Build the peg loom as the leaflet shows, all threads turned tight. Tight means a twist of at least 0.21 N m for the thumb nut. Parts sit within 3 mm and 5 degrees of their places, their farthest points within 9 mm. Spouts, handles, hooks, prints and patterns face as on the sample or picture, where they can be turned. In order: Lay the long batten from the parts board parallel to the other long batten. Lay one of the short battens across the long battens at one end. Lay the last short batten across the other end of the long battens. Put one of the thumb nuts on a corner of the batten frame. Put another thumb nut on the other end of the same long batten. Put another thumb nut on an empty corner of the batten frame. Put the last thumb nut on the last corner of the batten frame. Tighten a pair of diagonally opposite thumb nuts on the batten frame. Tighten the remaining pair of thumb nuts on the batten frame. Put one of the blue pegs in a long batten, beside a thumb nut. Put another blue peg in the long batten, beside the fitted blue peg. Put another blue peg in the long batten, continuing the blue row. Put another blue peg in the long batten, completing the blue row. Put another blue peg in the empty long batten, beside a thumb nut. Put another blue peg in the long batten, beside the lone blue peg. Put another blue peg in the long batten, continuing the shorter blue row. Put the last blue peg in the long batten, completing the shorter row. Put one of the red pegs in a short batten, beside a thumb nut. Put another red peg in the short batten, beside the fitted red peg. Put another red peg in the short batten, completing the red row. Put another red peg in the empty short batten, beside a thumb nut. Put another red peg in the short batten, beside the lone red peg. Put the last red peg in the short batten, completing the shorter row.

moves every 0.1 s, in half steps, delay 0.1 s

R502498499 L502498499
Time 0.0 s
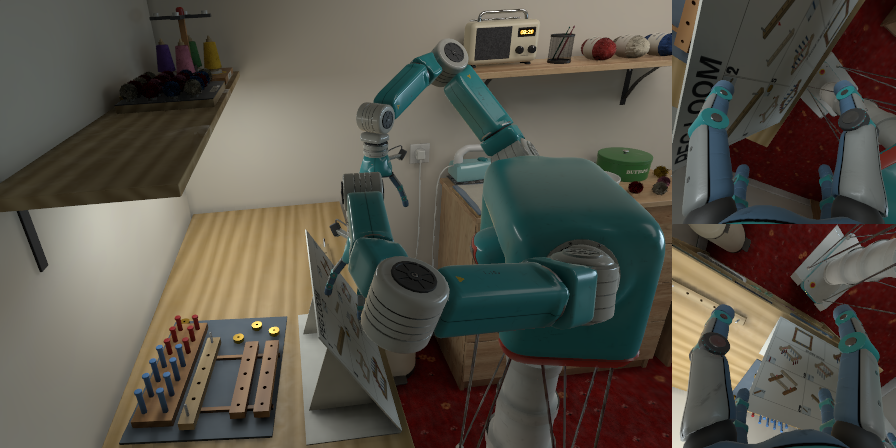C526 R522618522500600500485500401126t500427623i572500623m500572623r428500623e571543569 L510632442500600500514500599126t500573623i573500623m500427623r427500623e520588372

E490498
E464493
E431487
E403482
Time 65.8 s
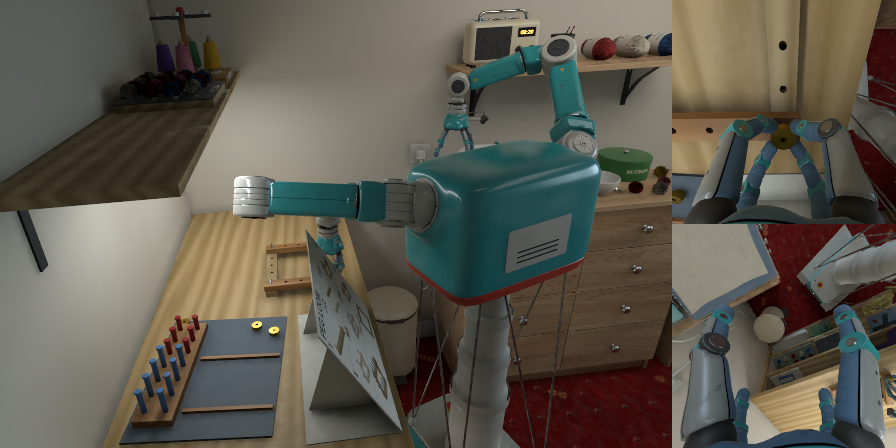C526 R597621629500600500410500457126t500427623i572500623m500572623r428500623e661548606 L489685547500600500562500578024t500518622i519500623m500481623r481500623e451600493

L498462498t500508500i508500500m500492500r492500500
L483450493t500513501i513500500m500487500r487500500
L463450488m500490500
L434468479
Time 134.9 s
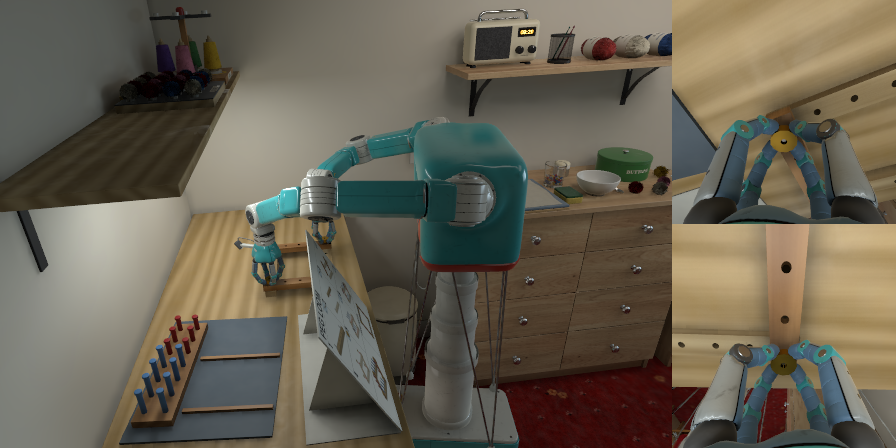C526 R483685604500600500569499572020t500484623i516500622m500517623r482500623e519628665 L444686541500600500462500592020t500517622i517500623m500483623r483500622e489603493

R502496499501604497500 L502496499500606500500
R502496499502604499500 L502496499500604500500
R502496499502604499500 L503496501500604500500
R503498501502604499500 L502496499501606502500
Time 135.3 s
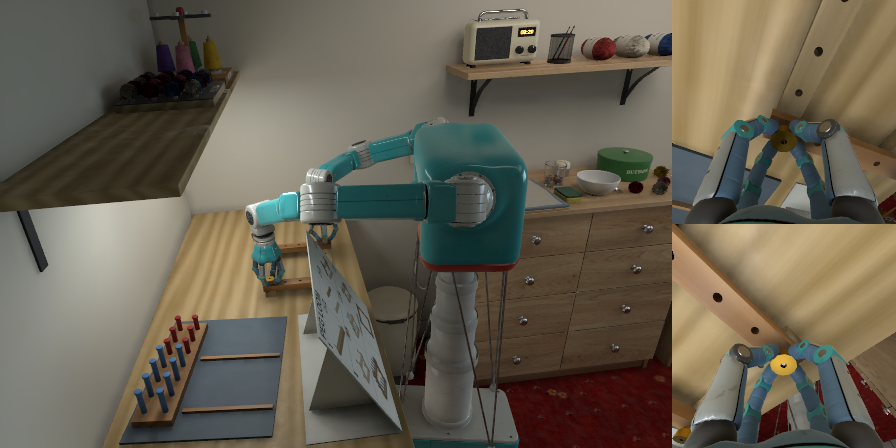C526 R483685604501600500600499503020t500484623i516500622m500517623r482500623e521633665 L444686541500600500538500593020t500517622i517500623m500483623r483500622e489605492

R503496501502604499500 L502496499501606502500e497502499
R502496499501604497500 L502496499500604500500
R502496499501604497500 L503496501500604500500
R502496499502604499500 L503496501500604500500
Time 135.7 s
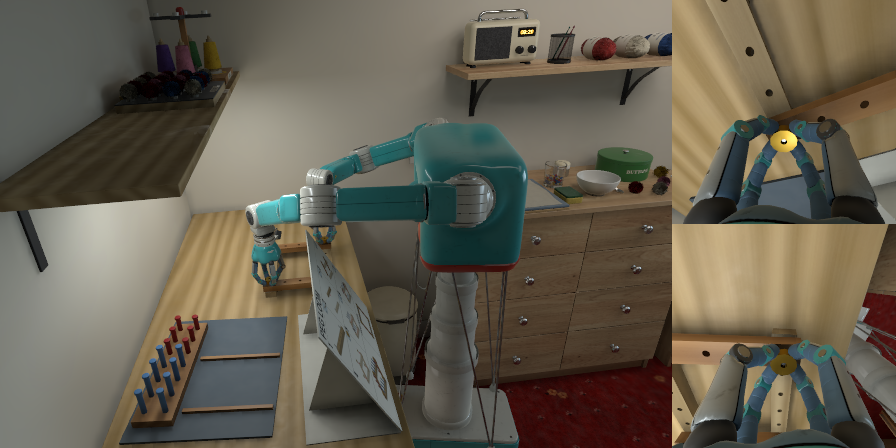C526 R483685604501600500574499433020t500484623i516500622m500517623r482500623e522637664 L444686541500600500592500539020t500517622i517500623m500483623r483500622e489606491

R503498501502604499500 L503496501498604501500
R503498501502604499500 L502496499498604501500
R503496501501596497500 L502496499500598500500
R502496499502560499500 L502496499500562500500
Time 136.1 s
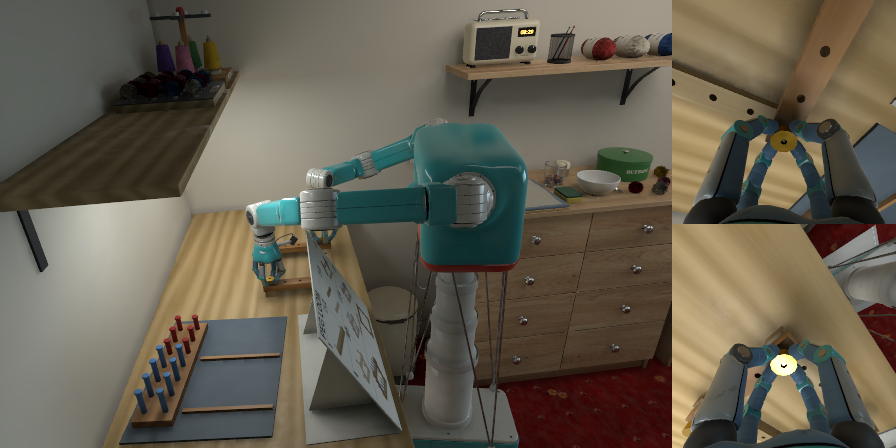C526 R483685604500600500506500400020t500484623i516500622m500517623r483500623e524642662 L444686541500600500593500464020t500517622i517500623m500483623r483500622e489608490

R502496499500522500500 L502496499500524500500
hold
hold
R502496499500500500500t500515492i480500489m499479489r522500488 Lt500486493i479500489m500521489r520500489
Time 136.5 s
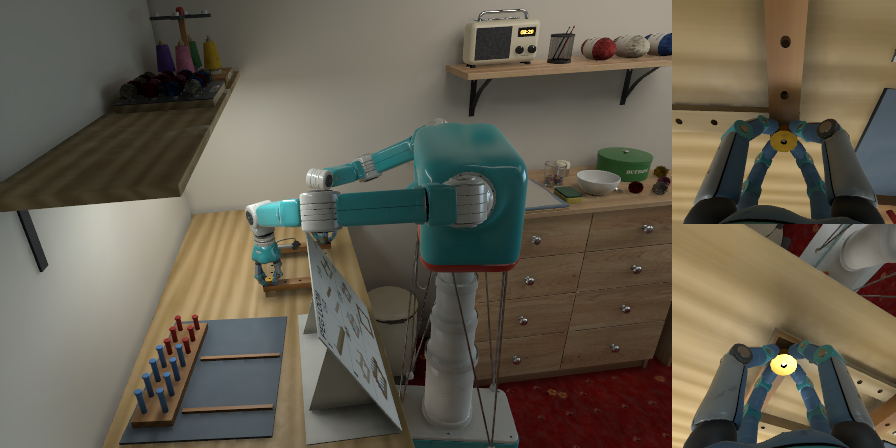C526 R483685604501600500479500402020t500484623i516500622m500517623r483500623e524644661 L444686541500600500579500439020t500517622i517500623m500483623r483500622e489608490

R502494499500494500500t500505498i493500497m500492497r508500497 L503494501500492500500t500495498i493500497m500508497r507500497
R502494499500458500500t500499500i501500500m500501500r499500500 L503494501500456500500t500501500i501500500m500499500r499500500
R502496499498418501500t500498500i502500500m500502500r498500500 L502494499500418500500t500502500i502500500m500498500r498500500
R502496499498400501500t500497499i503500499m500503499r497500499 L502496499501400502500t500503499i503500499m500497499r497500499
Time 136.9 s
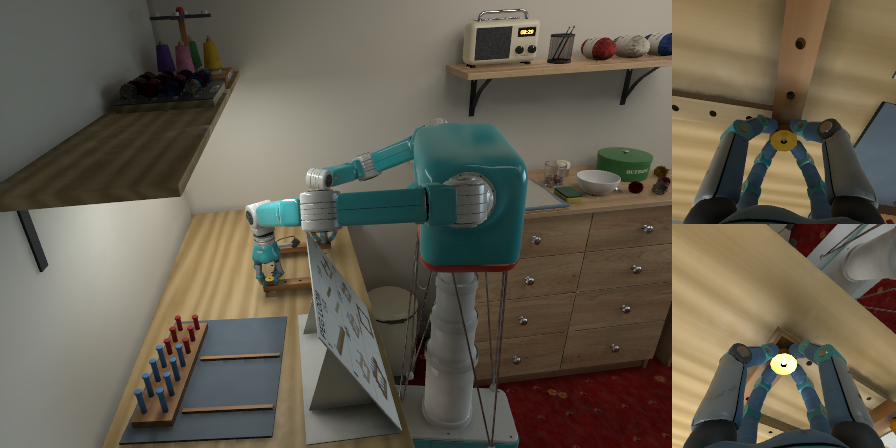C526 R483685604501600501500501400023t500482623i518500623m500519624r481500624e524643662 L444686541500600500591500458024t500519623i519500623m500481624r481500623e489608490

R502496499499398503500t500496499i503500499m500504499r496500499 L502496499501396502500t500503499i503500499m500497499r497500499e498490505
R502498499499396503500t500495500i505500500m500505500r496500500 L502496499500396500500
R503498501498396501500t500496500i505500500m500503500r497500500 L500496500502396499500t500501500i502500500m500497500r498500500
R503498501498396501500t500498500i503500500r499500500 L502498499502394499500t500501501i502500501r498500501
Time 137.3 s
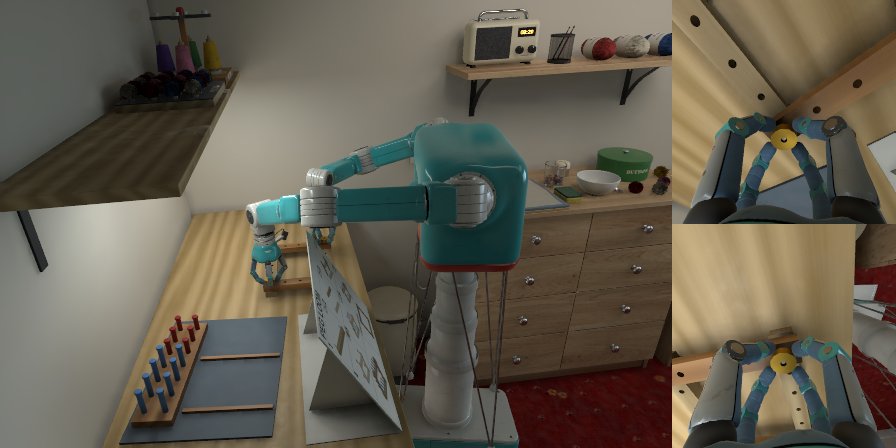C526 R483685604500600501570500428032t500477623i522500623m500523623r477500623e522638663 L444686541500600500594500533030t500522622i522500622m500478623r478500622e489606491

R500496500498396501500i501500500 L502498499500394500500t500501501
R502496499498396501500 L503496501500396500500t500501501e501486508
R502498499498396501500 L503496501500396500500t500501500
R503498501499396503500 L502496499500396500500
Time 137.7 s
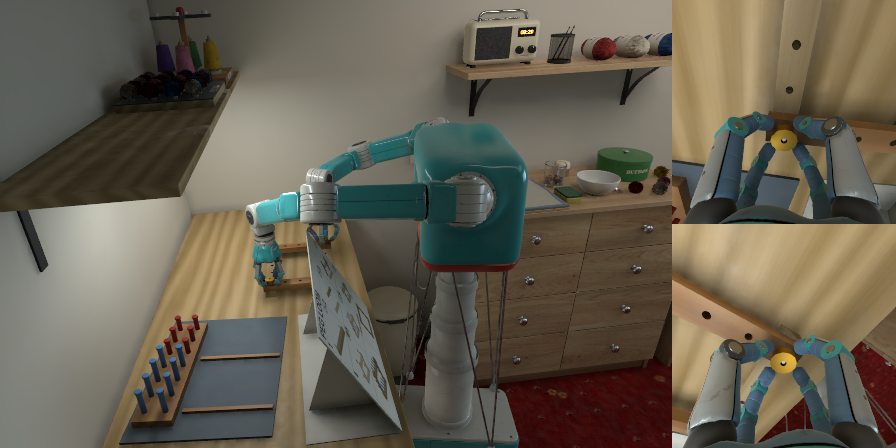C526 R483685604501600500600499497034t500476623i524500623m500524623r476500623e521633665 L444686541500600500544500590033t500523623i523500623m500477623r477500623e489605491

R503496501499398503500 L502498499500396500500
R502496499498398501500 L502496499500394500500
R502498499498396501500 L502496499502394499500
R502498499498396501500 L502498499502396499500
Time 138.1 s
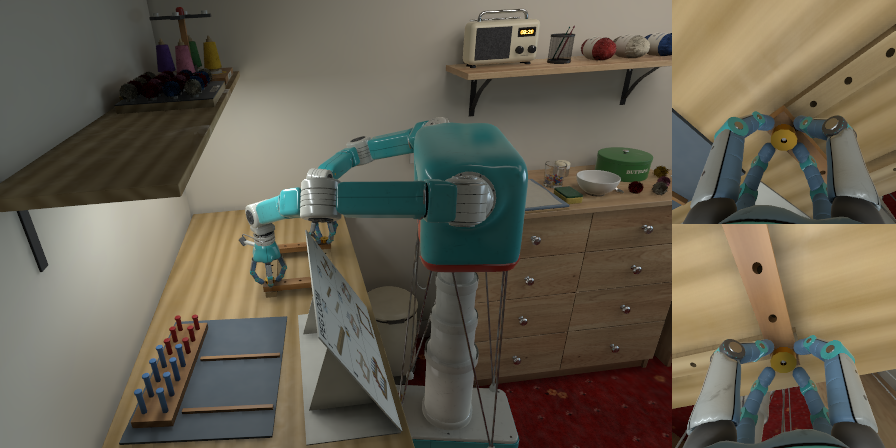C526 R483685604501600501574499567034t500476623i524500623m500524623r476500623e520629665 L444686541500600500467500595034t500524623i523500623m500477623r477500623e489603493

R502496499498396501500 L502498499500396500500
R501496502498396501500 L502498499500396500500
R501496502498396501500 L502496499500396500500
R502498499498398501500 L502496499500396500500e501486513
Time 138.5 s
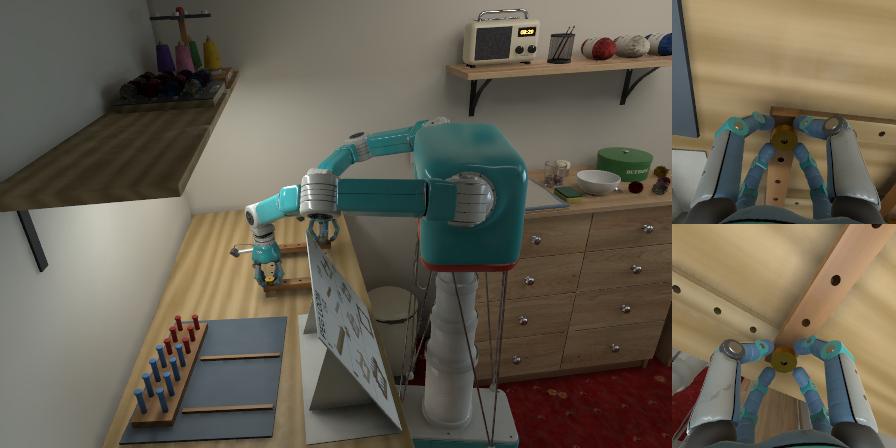C526 R483685604501600500506500600034t500476623i524500623m500524623r476500623e519625666 L444686541500600501411500545034t500524623i523500623m500477623r477500623e489601494

R502498499498398501500 L503496501500396500500
R502498499498396501500 L503496501500396500500
R502496499499396503500 L502496499500394500500
R502496499499396503500 L502498499500394500500
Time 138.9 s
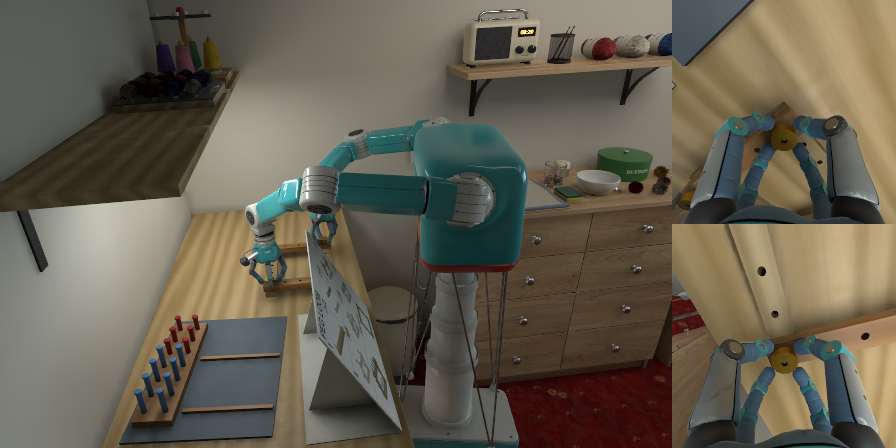C526 R483685604501600501435500576034t500476623i524500623m500524623r476500623e518623666 L444686541500600500405500469034t500524623i523500623m500477623r477500623e490598496

R502496499498396501500 L500498500500396500500
R501498502498396501500 L500498500500396500500
R501498502498396501500 L502496499500396500500
R502496499498396501500 L503496501500396500500
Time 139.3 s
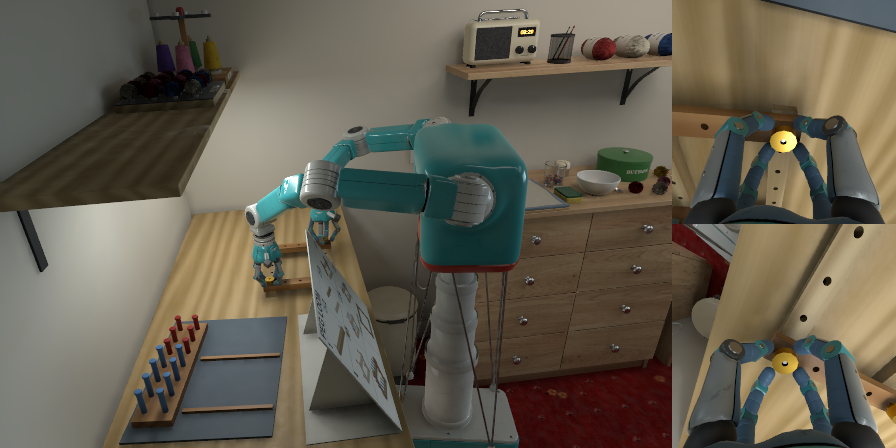C526 R483685604500600500400500509034t500476623i524500623m500524623r476500623e517620666 L444686541500600500454500411034t500524623i523500623m500477623r477500623e490596498

R502496499498396501500 L502498499500396500500
R502498499498398501500 L502498499500396500500
R502498499498404501500 L502496499500402500500
R502498499500440500500 L502496499500438500500
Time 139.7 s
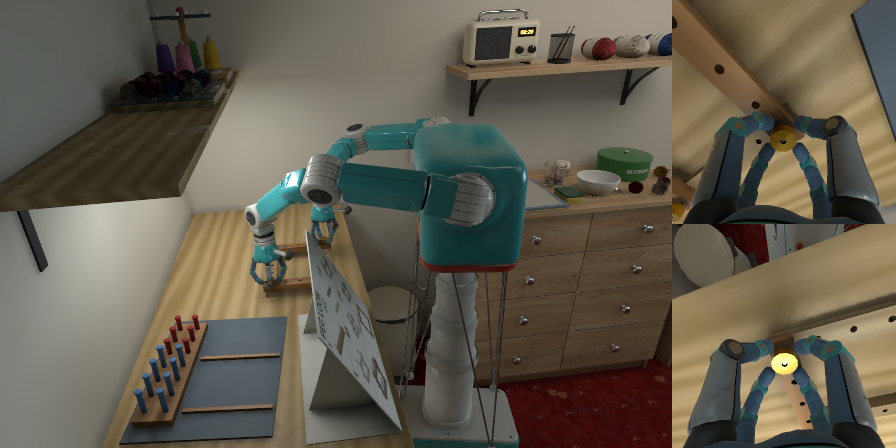C526 R483685604501600500422501438034t500476623i524500623m500524623r476500623e517618666 L444686541500600500529500404034t500524623i523500623m500477623r477500623e491594501

R502496499501478502500
hold
R502496499500500500500 L502496499500500500500
hold
Rt500503500i497500500m500497500r504500500 Lt500496500i496500500m500504500r504500500
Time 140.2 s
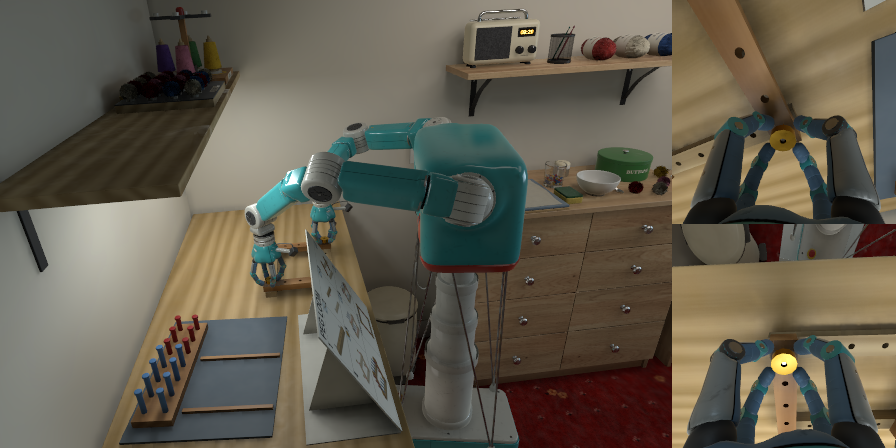C526 R483685604501600500434501425034t500476623i524500623m500524623r476500623e516617666 L444686541500600500546500411034t500524623i523500623m500477623r477500623e491593502

R500498500t500504500i496500500m500496500r505500500 L503498501i495500500r505500500
R500498500500502500500 L503498503500502500500t500496500i495500500m500505500r505500500
R502498499t500504500i496500500m500496500r505500500 Lt500495500i494500500m500505500r505500500
R502498499500498500500t500504500i496500500m500496500r505500500 L503496501500500500500i494500500m500505500r503500500
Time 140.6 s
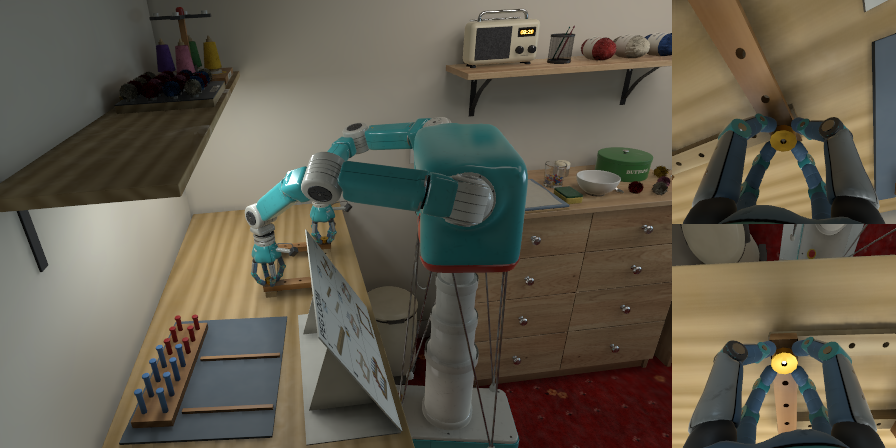C526 R483685604501600500434501425028t500479623i521500623m500521623r480500623e516617665 L444686541500600500546500411027t500520623i520500623m500480623r480500623e491593503

Rt500504500m500496500r505500500 Lt500499500i498500499m500502500r503500499
R503498501500506500500t500499500i500500501m500499500r501500499 L502498499501506502500t500490495i484500491m500516492r517500491
R503498501500544500500t500509495i486500493m500486493r516500492 L502498499500542500500t500480488i471500480m500529481r530500480e499502498
R502500499502582499500t500519489i472500482m500472482r529500481 L502496499500582500500t500474482i464500471m500536472r537500471
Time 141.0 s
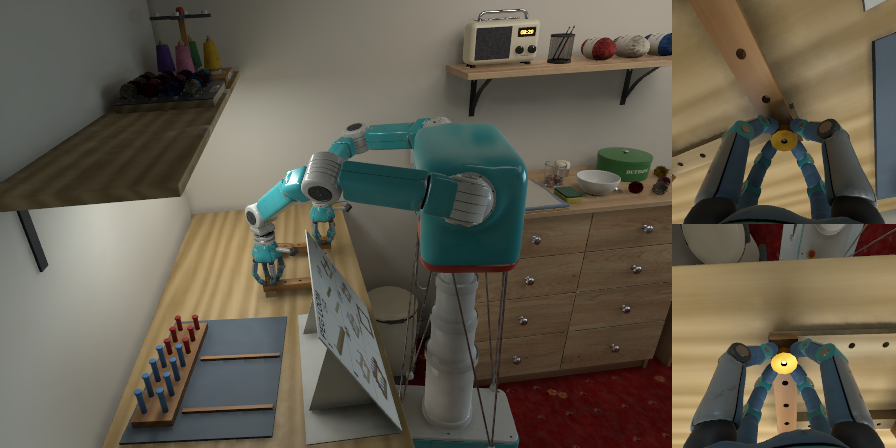C526 R483685604501600500433501426024t500482623i519500623m500519623r482500624e516617665 L444686541500600500544500410023t500518623i517500623m500482623r482500623e491593502

R502498499502598499500t500526483i464500472m500465473r536500472 L503496501500600500500t500476483i465500473m500534473r536500473
R502496499502602499500t500520489i472500481m500473482r529500481 L502496499500604500500
R502496499502604499500t500517490i475500484m500476485r526500484 L500496500500604500500
R500496500502604499500 L502496499501604502500t500477485
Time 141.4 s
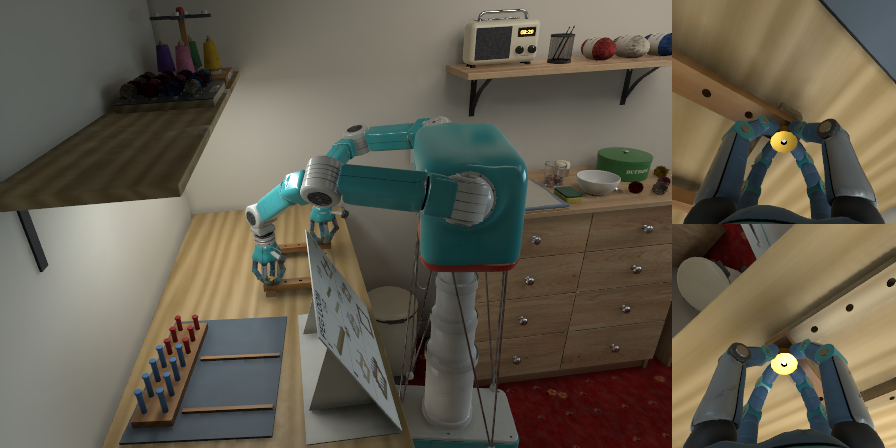C526 R483685604501600500401501483020t500483622i517500622m500516622r484500622e517619665 L444686541500600500478500402019t500516622i516500622m500483622r483500622e491595500

R503496501500604500500 L502496499500604500500
R503496501500604500500 L502496499500606500500
R500496500502604499500 L503496501500606500500
R500498500502604499500 L503496501501604502500
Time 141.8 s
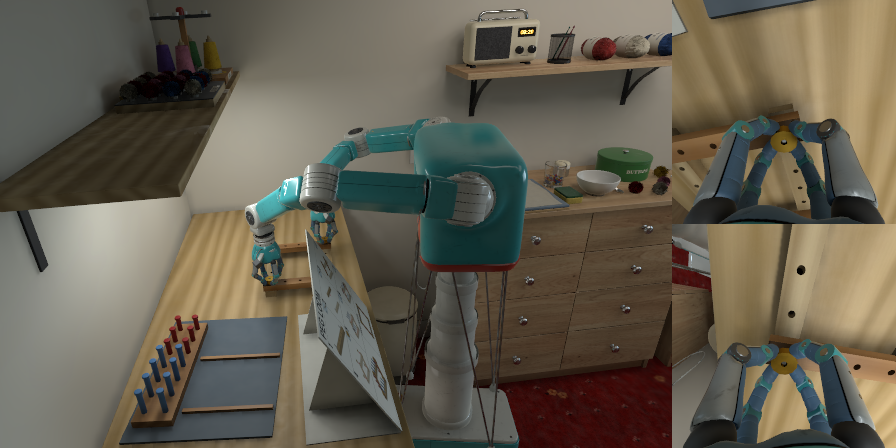C526 R483685604501600500418501557020t500483622i517500622m500516622r484500623e518621666 L444686541500600500416500446019t500516622i516500622m500483622r483500622e490598497

R502496499502604499500 L502496499501604502500
R502496499502604499500 L502496499498604501500
R502498499502604499500 L502496499498604501500
R502498499502602499500 L503496501500604500500
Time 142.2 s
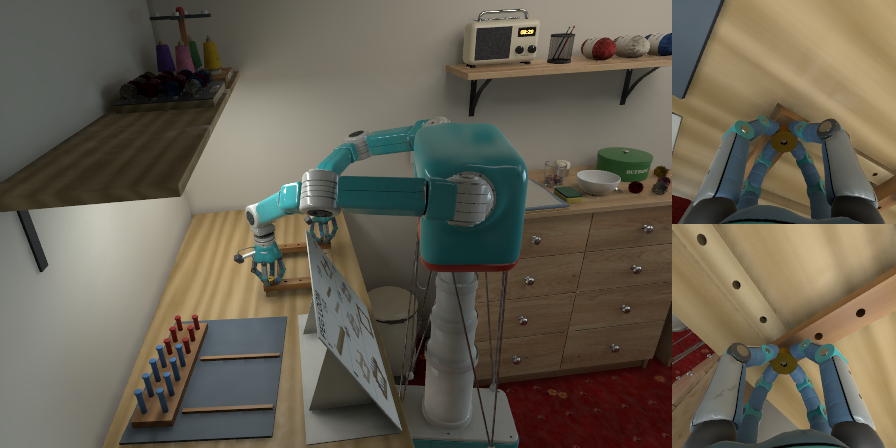C526 R483685604501600500481500598020t500483622i517500622m500516622r484500623e518624666 L444686541500600500402500520019t500516622i516500622m500483622r483500622e489600495

R503496501502604499500 L502496499500606500500
R503496501502604499500 L502496499501604502500e498504494
R502498499502604499500 L502496499501604502500
R502496499502604499500 L503496501500604500500
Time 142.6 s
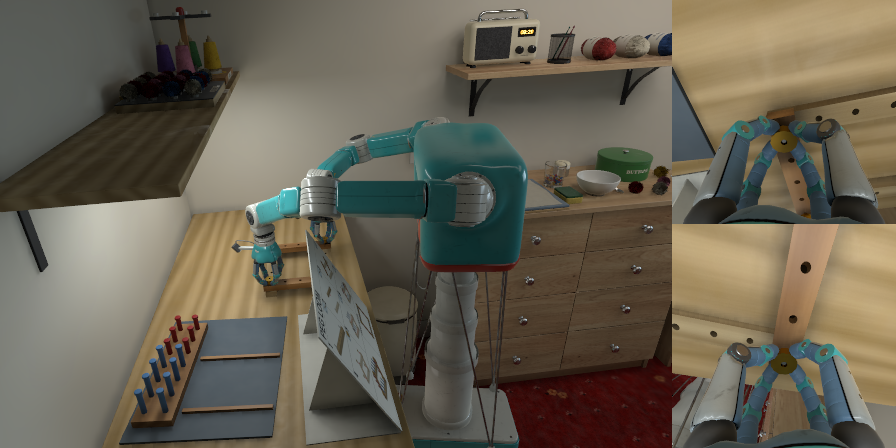C526 R483685604501600500554499584020t500483622i517500622m500517622r484500623e519627666 L444686541500600500444500583019t500516622i516500622m500483622r483500622e489602493

R502496499502604499500 L502496499500606500500
R502498499502604499500 L502496499500606500500
R502498499502604499500 L502494499500604500500
R503498501499602498500e509526496 L502496499500604500500
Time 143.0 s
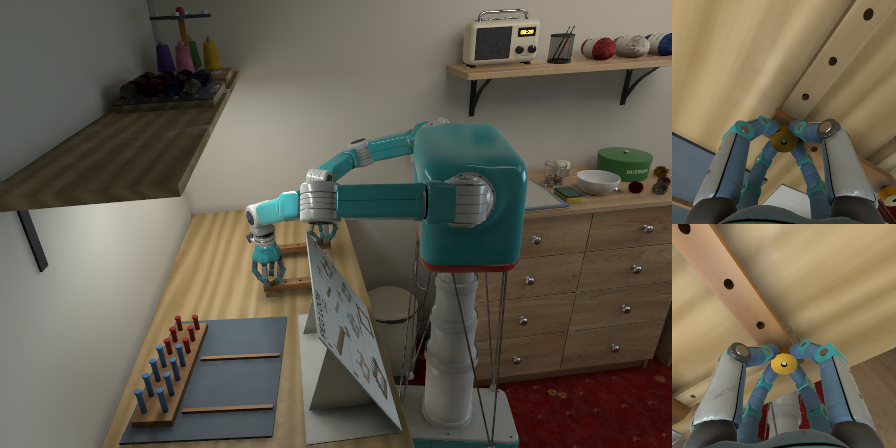C526 R483685604501600501598499522020t500483622i517500622m500517622r484500623e520631665 L444686541500600500519500598019t500516622i516500622m500483622r483500622e489604492

R503496501499602498500 L502496499501604502500
R502498499502604499500 L502496499501604502500
R502498499504604498500 L502496499498604501500
R502496499501604497500t500518489i473500482m500474483r528500481 L502496499498606501500
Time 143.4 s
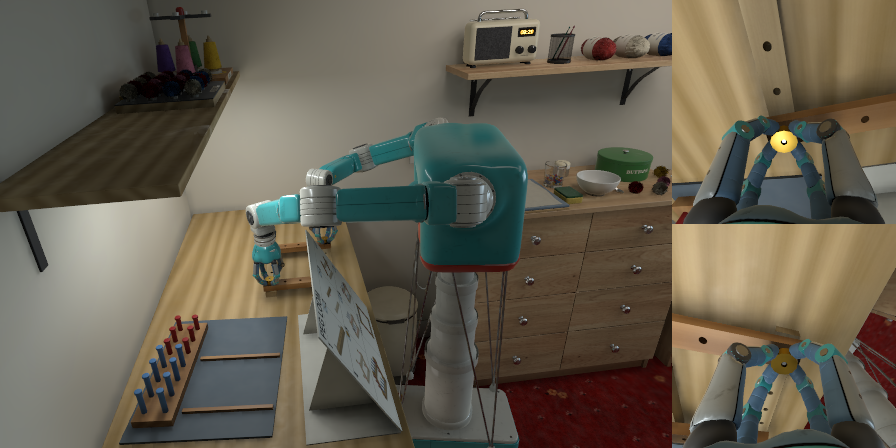C526 R483685604500600500586500449020t500483622i517500622m500517622r484500623e522636664 L444686541500600501582500557019t500516622i516500622m500483622r483500622e489606490

R500498500502604499500t500517491i475499484m500475485r526499483 L503496501500606500500
R503498501502604499500 L503496501500604500500e500502500
R500496500502604499500 L503496501500604500500
R503498501501596497500 L502496499500598500500
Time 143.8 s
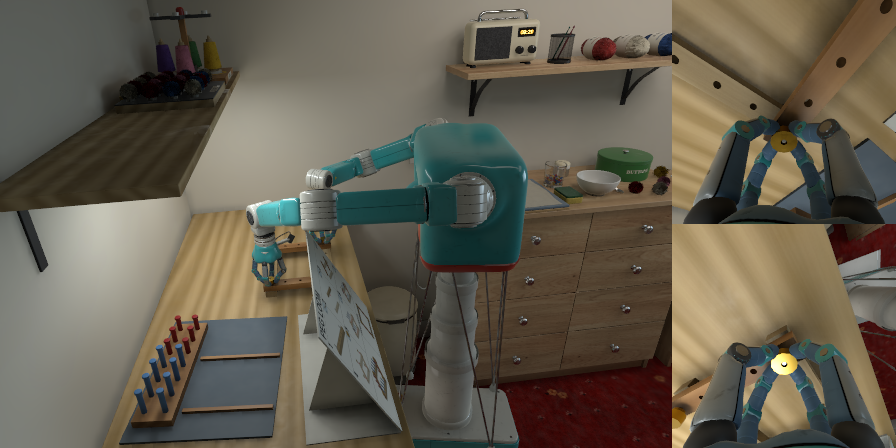C526 R483685604500600501525500403020t500483622i517500622m500517622r484500623e523641663 L444686541500600500599500483019t500516622i516500622m500483622r483500622e489608490

R502498499500560500500 L502496499500562500500
R502498499500522500500
L503496501500504500500
hold
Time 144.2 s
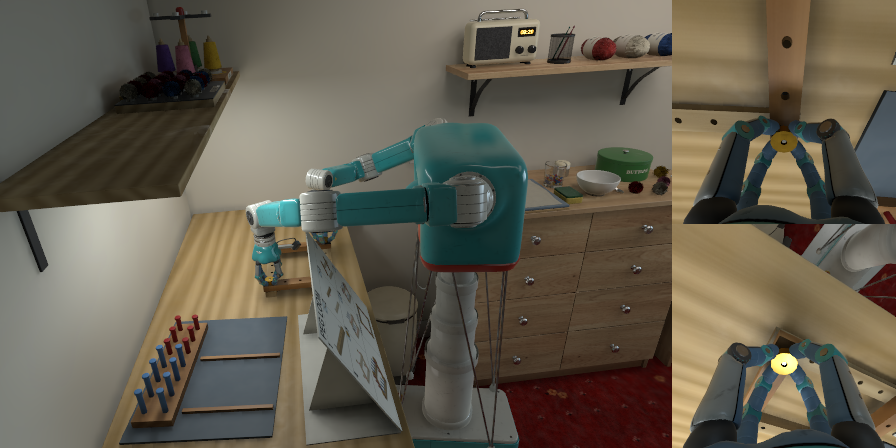C526 R483685604501600500480501402020t500483622i517500622m500517622r484500623e524644661 L444686541500600500580500441019t500516622i516500622m500483622r483500622e489608490

hold
Rt500520488i471499480m501472481r529499480
Rt500518489i473499482m501474483r528499482
Rt500517490i475499484m501476485r526499484
Ri475499484m501476485r526499484 L503494501
Ri475499484m501475485r526499484
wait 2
R502496499t500509496i486500493m500487493r514500493 Lt500488493i481500489m500519489r520500489
R502496499500494500500t500501500i499500500m500499500r501500500 L502494499501492502500t500501500i499500500m500501500r501500500
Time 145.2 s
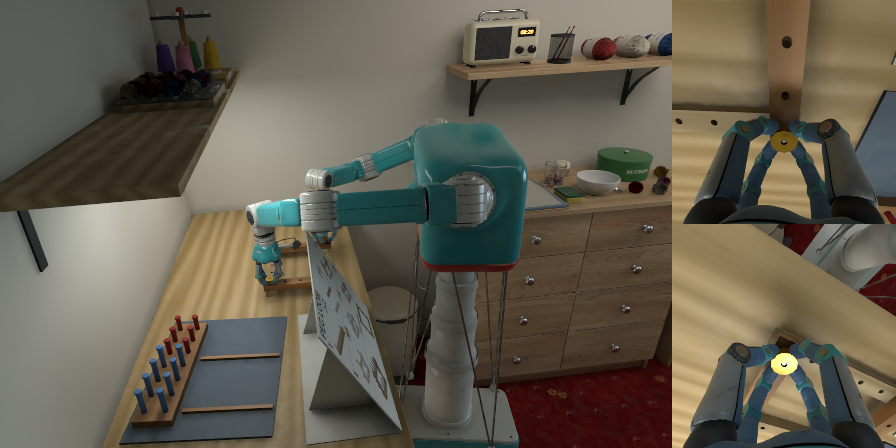C526 R482685604501600500480501402020t500483622i517500622m500517622r484500623e524644661 L444686541500600500580500440019t500516622i516500622m500483622r483500622e489608490

R502496499498456501500t500499500i501500500m500501500r499500500 L502494499501456502500t500501500i501500500m500499500r499500500
R503496501498416501500t500497500i502500500m500502500r498500500 L502494499500416500500t500502500i502500500m500498500r498500500
R503498501498398501500t500497499i503500499m500503499r497500499 L502496499500398500500t500503499i503500499m500497499r497500499
R502498499499394503500 L502496499500394500500
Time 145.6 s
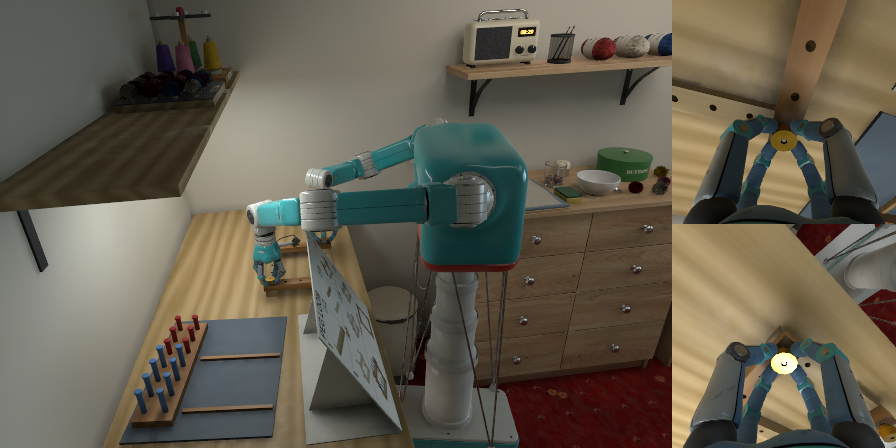C526 R483685604501600500511500401025t500481623i519500623m500519623r481500623e523641662 L444686541500600500595501469025t500519622i519500623m500481623r480500623e489608490

R502496499499392503500 L502498499502392499500e500492504
R502496499498392501500i501500500m500501500r499500500 L502498499502392499500i502500500r498500500
R502498499498394501500t500499501i501500501m500502501r497500501 L502498499500394500500t500501501i502500501m500498501
R501498502498394501500t500498501i502500501m500502501 L502498499500394500500i502500501r498500501
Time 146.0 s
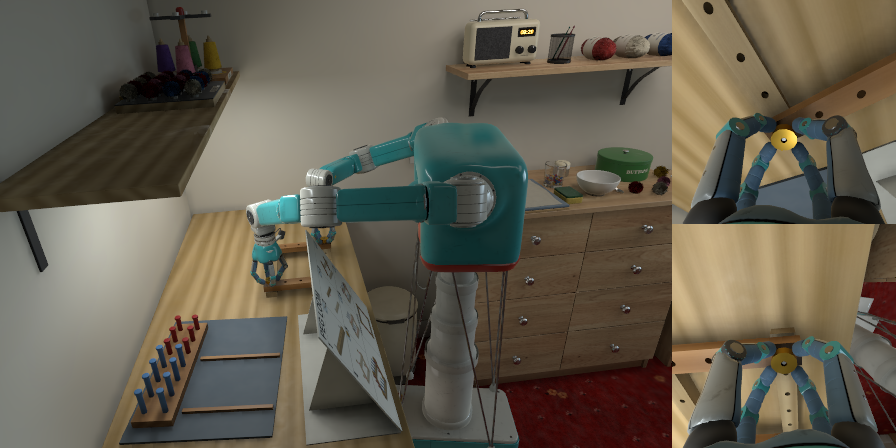C526 R483685604501600500579499439029t500479622i522500622m500521622r479500622e522636664 L444686541500600500589500546029t500521621i521500622m500479622r478500622e489606490

R503496501498392501500m500502501 L503496501500392500500t500502502m500498501
R502496499499392503500 L503496501500392500500i501500500
R502498499499392503500r499500500 L500496500500394500500i501500500e501490508
R502498499498394501500m500501500 L502498499502394499500
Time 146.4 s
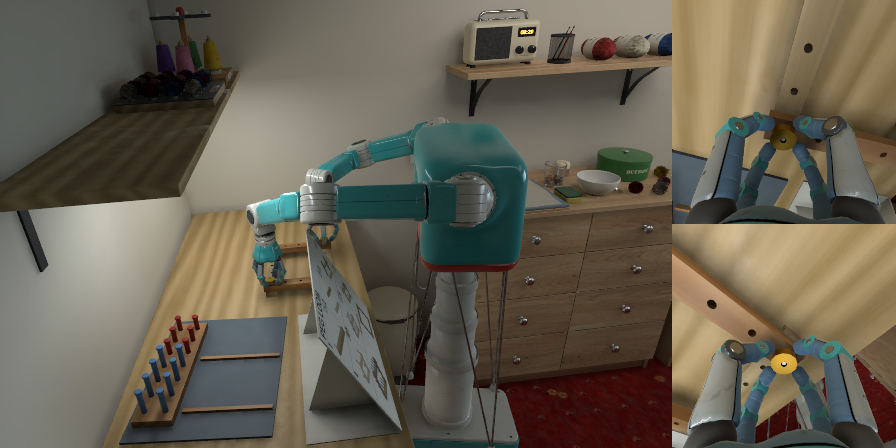C526 R483685604501600500599499514032t500477623i523500623m500523623r477500623e520631665 L444686541500600500529500596033t500523623i523500623m500477623r477500623e489605491

R502498499498394501500 L502498499501392502500
R502496499498392501500 L502498499500392500500
R502496499498392501500 L502496499500392500500
R501498502498392501500 L502496499500392500500e501488508
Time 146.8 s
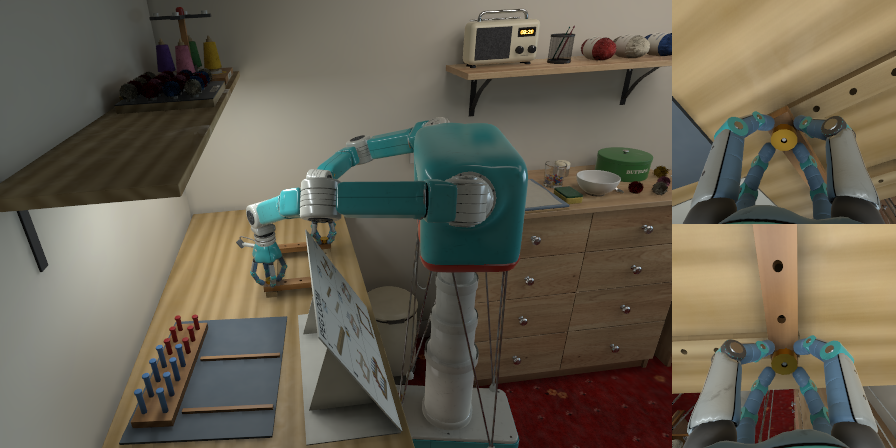C526 R483685604501600500560499580033t500477623i523500623m500524623r476500623e519627665 L444686541500600500452500588033t500524624i523500623m500477623r476500623e489603493

R501498502496394502500 L502498499500394500500
R503498501498394501500 L501498502500394500500
R502496499499392503500 L503496501500392500500
R501498497498392501500 L502496499500392500500
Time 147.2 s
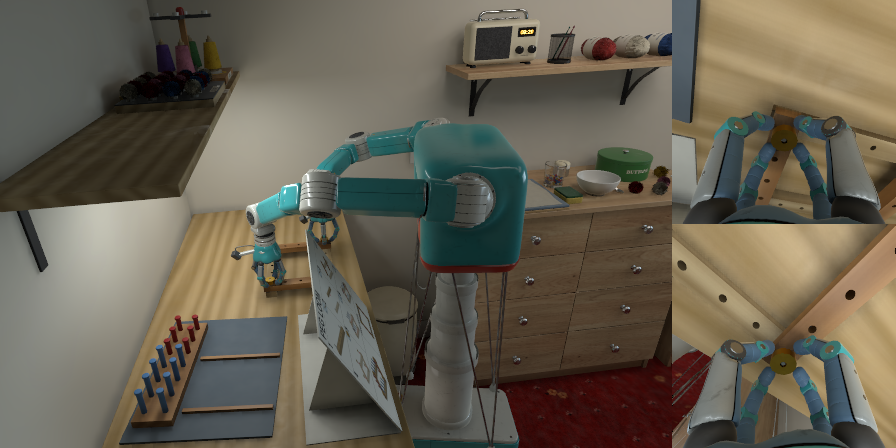C526 R483685605501600500484500599033t500477623i523500623m500524623r476500623e518624666 L444686541500600500404500527033t500524624i523500623m500477623r476500623e489600494

R502496499498392501500 L502496499500394500500
R502496499498392501500 L502498499500394500500e503486512
R502498499498394501500 L502498499500392500500
R503498501498402501500 L500496500501400502500
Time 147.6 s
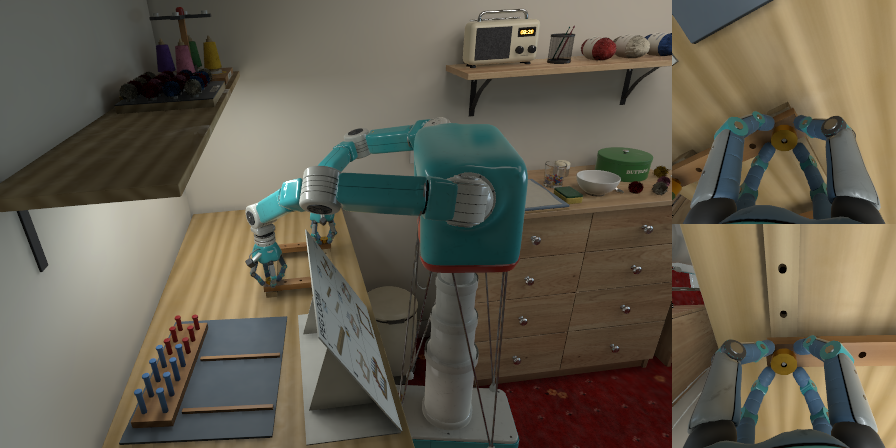C526 R483685604501600500418501557033t500477623i523500623m500524623r476500623e517621666 L444686541500600500413500450033t500524624i523500623m500477623r476500623e490598497

R503498501498438501500 L502500499500438500500
R500496500499476503500 L502498499500478500500
L502496499500496500500
R502498499500500500500
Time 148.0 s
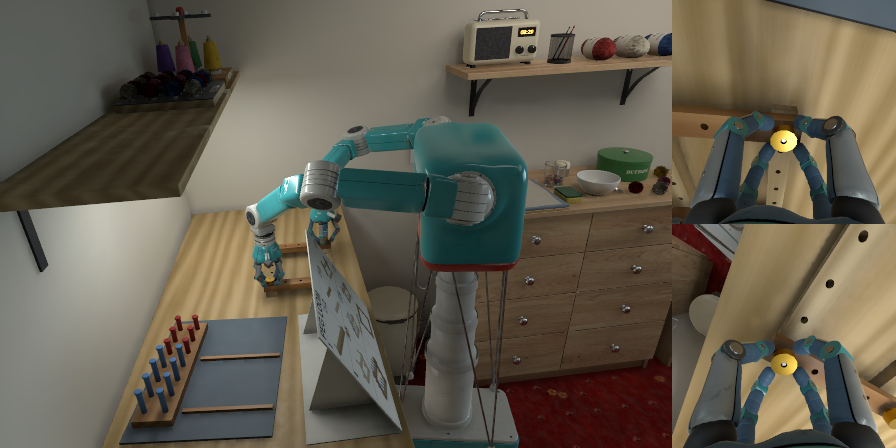C526 R483685604501600500401501513033t500477623i523500623m500524623r476500623e517620666 L444686541500600500446500416033t500524624i523500623m500477623r476500623e490597498

Rt500503500i497500500m500496500r504500500 Lt500495500i496500500m500504500r504500500
Rt500504500i496500500m500495500r505500500 L503496501500502500500t500494500i495500500m500505500r505500500
R502496499i496500500r505500500 Lt500494500i495500500m500505500r505500500
Rt500504500i496500500m500495500r505500500 Lt500494500i495500500m500505500r505500500
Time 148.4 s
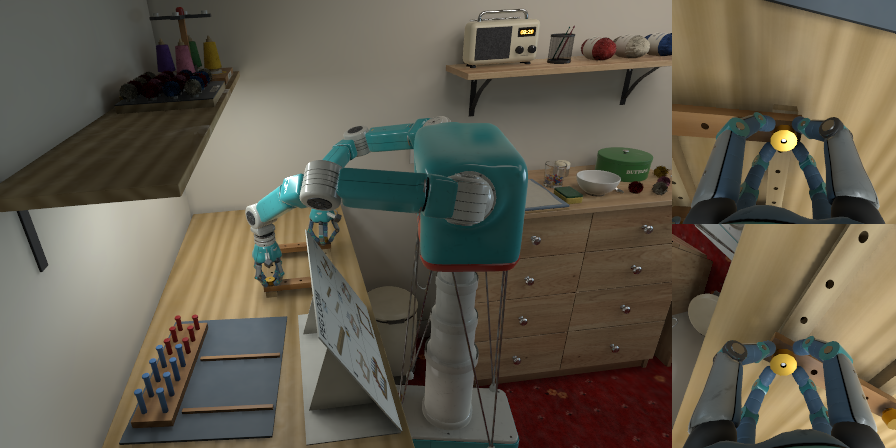C526 R483686604501600500401501513029t500479623i521500623m500521623r479500623e517620666 L444686541500600500446500416027t500520624i521500623m500479623r479500623e490596498

Rt500504500i496500500m500495500r506500500 Lt500499499i495500500m500505500r505500500
R502496499t500499500i496500500m500495500r501500499 Lt500497499i499500500m500501500r502500500
R502496499500506500500t500499500i497500500m500500499r500500499 L502498499500506500500t500487494i485500492m500516492r516500492
R504498498502540499500t500511495i486500493m500484492r517500492 L502498499500538500500t500477487i472500481m500528481r529500481
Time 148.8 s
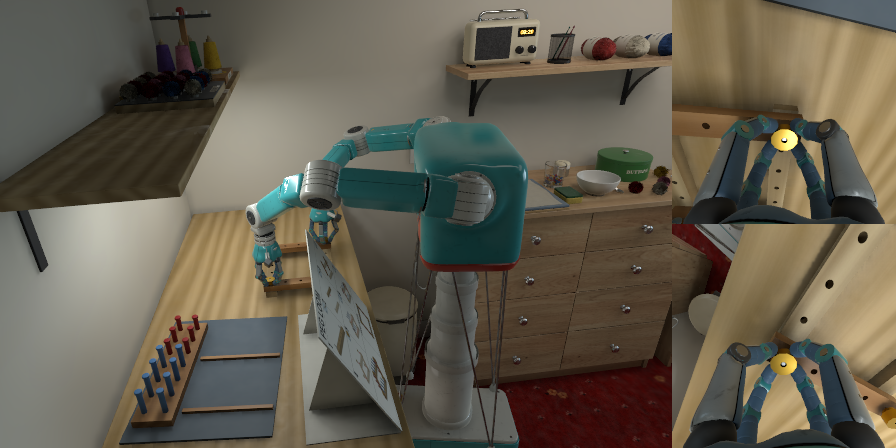C526 R483685604501600500401501514024t500481623i518500624m500518624r481500624e517620666 L444686541500600500445500416023t500518624i518500624m500482624r481500624e490596498

R504498498502578499500t500520490i475500484m500474483r529500483 L502498499500576500500t500472481i464500472m500536471r537500471
R502496499502594499500t500520489i473500482m500472482r530500481 L503496501500594500500
R502496499500598500500i474500483 L503496501500598500500i466500474m500535473r535500473
R502496499500598500500r529500482 L502496499501596502500
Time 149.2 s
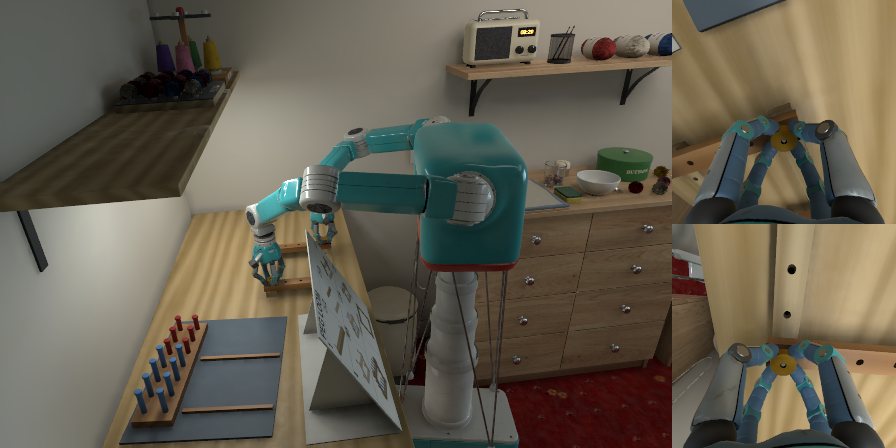C526 R483685604501600500423500564020t500483623i516500622m500517623r482500623e517621665 L444686541500600500409500457019t500516623i516500622m500483622r483500623e490598497

R503496501502598499500i475500484 L502496499501596502500
R502496499502598499500 L502494499500598500500
R502496499502598499500 L500496500500598500500
R503496501502598499500 L500496500500598500500
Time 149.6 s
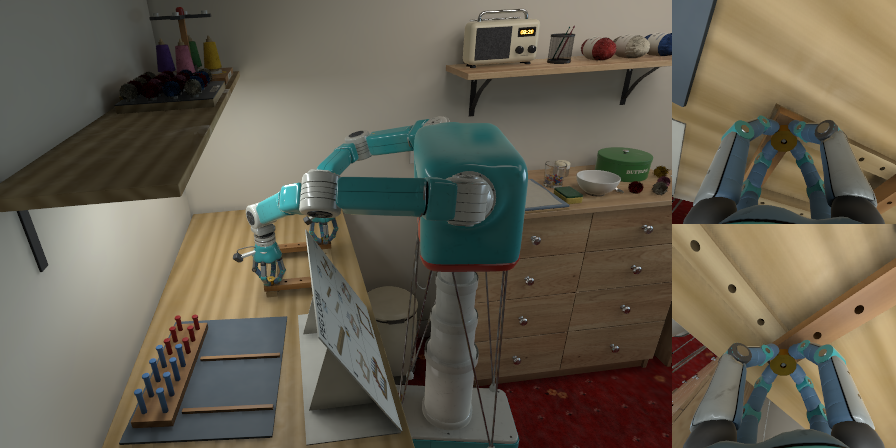C526 R483686604501600500485500599020t500483622i516500622m500517623r483500623e518624666 L444686541500600500404500528019t500516623i516500622m500483622r483500623e489600494

R503496501502598499500 L502496499498598501500
R503496501502598499500 L502496499499596503500e499500498
R502496499502590499500 L502496499500590500500
R502496499500558500500 L502494499500558500500
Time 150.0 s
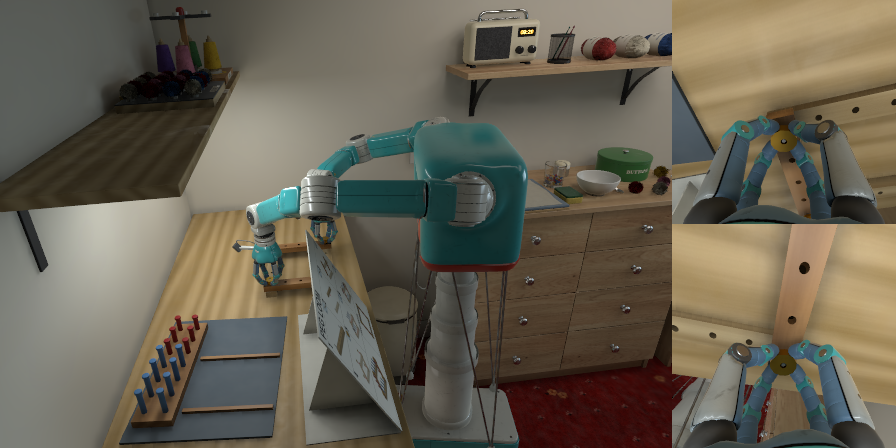C526 R483686604501600500554499584020t500483622i516500622m500517623r483500623e519627666 L444686541499600500446500584019t500516623i516500622m500483622r483500623e489602493

R500496500500522500500
hold
L502496499500500500500
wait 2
L503496501
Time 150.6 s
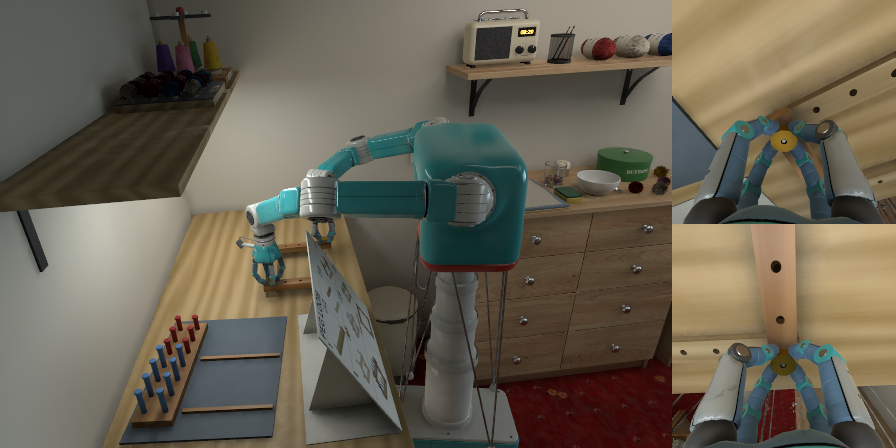C526 R483685604501600500568499573020t500483622i516500622m500517623r483500623e519628666 L444686541500600500461500592019t500516623i516500622m500483622r483500623e489602493

R504496498
L501496502
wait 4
R504496498
Ri475501484m501473483r529501481
Ri475501484m501473483r529501481 L500496500
Ri475501484m501473483r529501481
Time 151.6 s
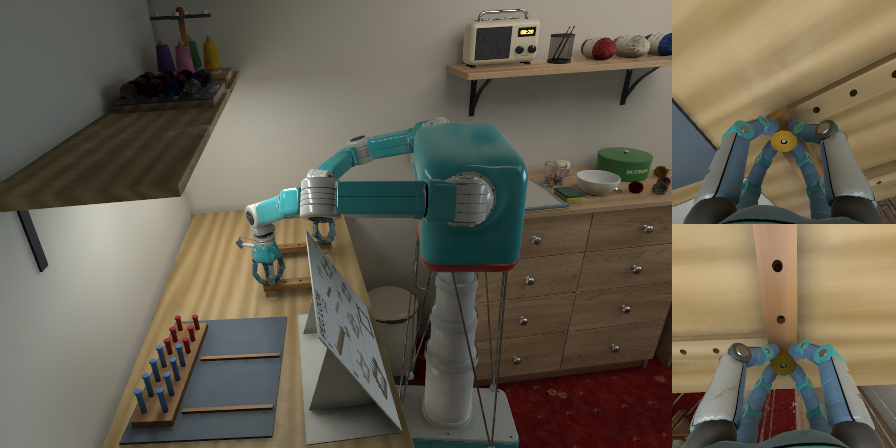C526 R483685604501600500568499573020t500483622i516500622m500517623r483500623e519628665 L444686541500600500461500592019t500516623i516500622m500483622r483500623e489603493

Ri475501484m501473483r529501481
Ri475501484m501473483r529501481
Ri475502484m501473483r529501481
R502496499500504500500i475502484m501473483r529502481 L503496501500504500500
R502496499500522500500i475502484m501473483r529502481 L503496501500524500500
R502496499500544500500i475502484m501473483r529502481 L503496501500544500500
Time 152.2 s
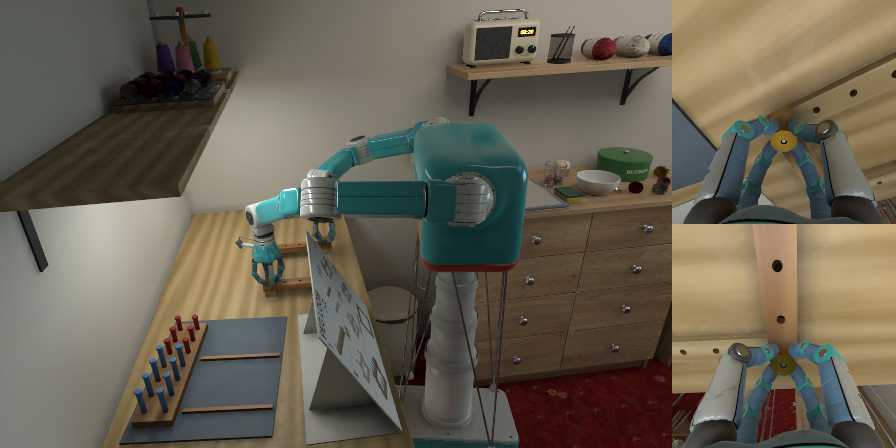C526 R483685604501600500569499573020t500483622i516500622m500517623r483500623e519628665 L443686541500600500462500593019t500516623i516500622m500483622r483500623e489603493

R502496499502554499500i475502484m501473483r529502481 L502496499501554502500
R502496499502556499500i475502484m501473483r529502481 L502494499501556502500
R502496499500556500500i475502485m501473483r529502481 L502494499500556500500
R503496501500556500500i475502485m501473483r529502481 L502496499498556501500
